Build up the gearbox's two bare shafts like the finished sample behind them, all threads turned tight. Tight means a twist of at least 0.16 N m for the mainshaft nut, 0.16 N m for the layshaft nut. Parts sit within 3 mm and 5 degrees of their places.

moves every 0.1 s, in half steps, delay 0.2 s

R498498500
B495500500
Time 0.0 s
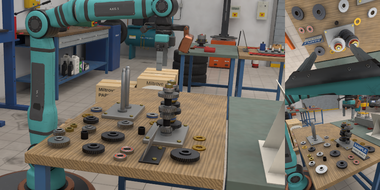C514 R523566625500600500522500598110

B483500500
B467500500
B454500500
B445500500
B443500500
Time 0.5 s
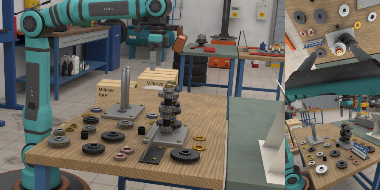C514 R514566627500600500522500598110

B447500500
B456500500
B469500500
B486500500
hold
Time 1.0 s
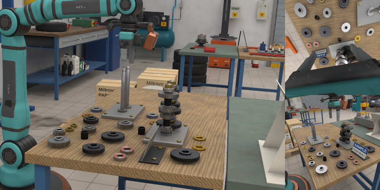C514 R488566633500600500522500598110

hold
hold
hold
hold
hold
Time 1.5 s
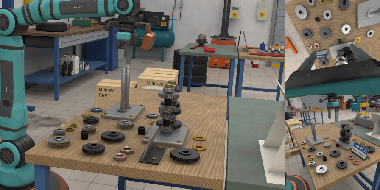C514 R486566633500600500522500598110

hold
E506502
E524509
E554520
E587532
E618543
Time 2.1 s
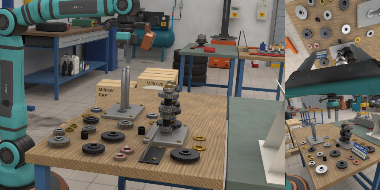C514 R486566633500600500522500598110

E640552
E652556
E653557
E642553
E621545
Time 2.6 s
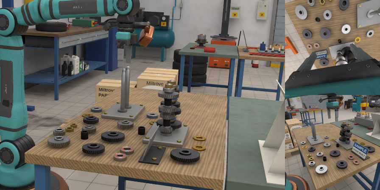C514 R486566633500600500522500598110

E590533
E555520
hold
hold
hold
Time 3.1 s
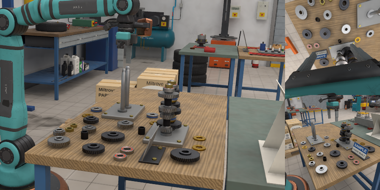C514 R486566633500600500522500598110

hold
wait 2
R508500490500506502500
R523506474501516504500
R549518449501532506500
R574532427501546504500
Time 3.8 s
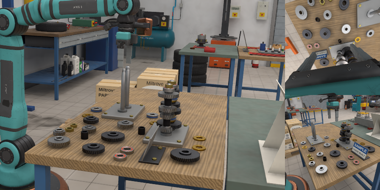C514 R487566633500600500523500597110

R593542412503556507500
R603548406506560510500
R608552404510560517500
R608556404515560522500
R604566408523562525500
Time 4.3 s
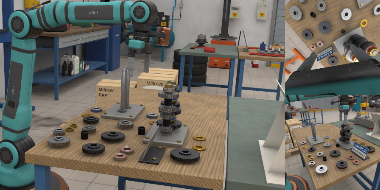C514 R505574616494600505557499582110

R597578410528566525500
R587590413531568525500
R581598416535570523500
R574604417536570519500
R570610420539568516500
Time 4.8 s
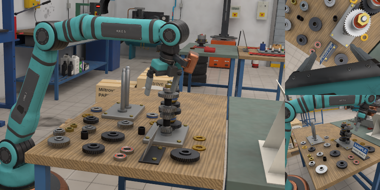C514 R524590598484595529587499549110

R566614420542568511500
R562616422543568508500
R558614423543568504500
R553608428539564501500
R541588443530552498500
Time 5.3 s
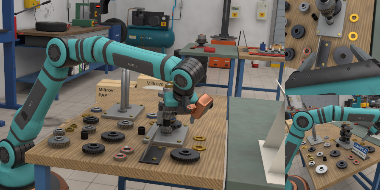C514 R537610583495583556600500509110

R529564457523538497500
R516536476513524496500
R507516489
hold
hold
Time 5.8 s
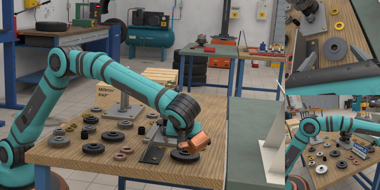C514 R544625573515571569598500479110

R500498502500500500500
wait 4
R498496502
R496494504
hold
hold
hold
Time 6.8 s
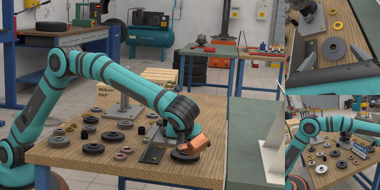C514 R544625573515571569598500478110

hold
R502512512
R505528522
R507546536
R509552540
R505548536
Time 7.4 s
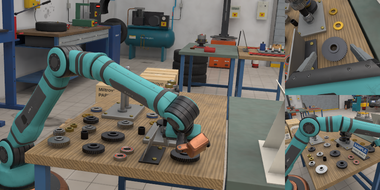C514 R544628575515571569598500478110

R503538528
R502524516
hold
R500504504
hold
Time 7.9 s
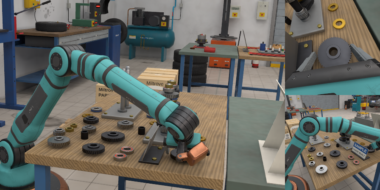C514 R546636580515571569598500478110

R498498502500500500480
hold
R498498502
hold
hold
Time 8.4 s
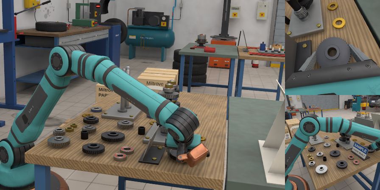C514 R546637581516571569598500478101

hold
R498480502
R496456504
R490414508498496500500
R482372511496490500500
R465344519492482500500
R451338528488472501500
R431344543484460501500
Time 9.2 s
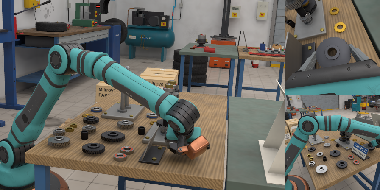C514 R545628581514571569598500480101

R411356554480448500500
R393374567476438498500
R380392572472430497500
R374408584470422494500
R378420594471416490500
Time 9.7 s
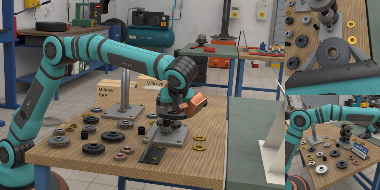C514 R531600589496579561600499507101

R392430606476410489500
R413436615481406489500
R437442626487402488500
R458448633490400487500
R478452640493400490500
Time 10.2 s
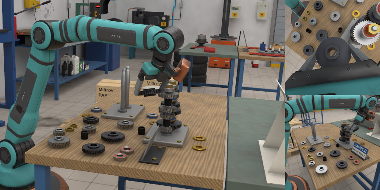C514 R508585610472590533576500565101

R494456644496402491500
R512460650499402494500
R525462652500402496500
R536464654500402498500
R542466655500404500500
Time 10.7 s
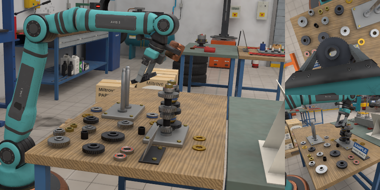C514 R505578634465593509525500597101

R546468658501406503500
R544472658499406504500
R535476662499406507500
R522480662496404508500
R504484663492406510500
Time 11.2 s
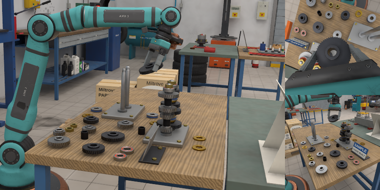C514 R514573668467593482454501589101

R486488659486408512500
R462494654481414513500
R441498646476418512500
R417504634473426512500
R402510623470434509500
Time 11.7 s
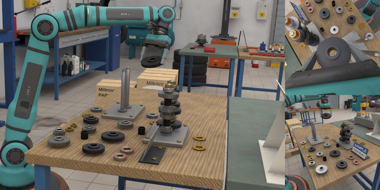C514 R513571699480588457410501544101

R390514608468444507500
R386516593467454505500
R401514569473466502500
R423508545481478502500
R455504524489488501500
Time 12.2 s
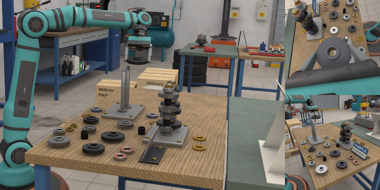C514 R496575720496577436400500506101

R476498510
hold
R496492501498500499500
R496492501
hold
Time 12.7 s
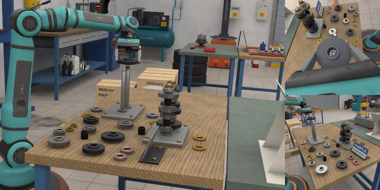C514 R487577726503571430400500496101

hold
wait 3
R497494497
R497494495
hold
R497492497
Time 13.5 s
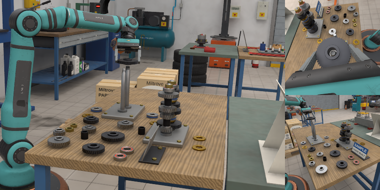C514 R486577726503571430400500496101

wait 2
R497502497
R499512496498500499500
R499524496
R499528498
R498532499
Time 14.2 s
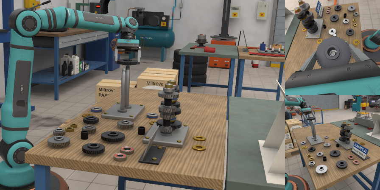C514 R486578725503571429400500496101

R498536499
R496550499
R496568499
R496592499
R494606498
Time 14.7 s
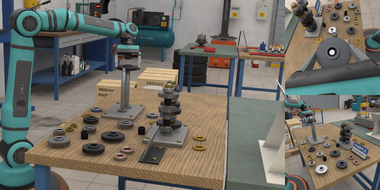C514 R487587725504570429400501496101

R494614498
R494618500
R494616500
R494612500
R494598500
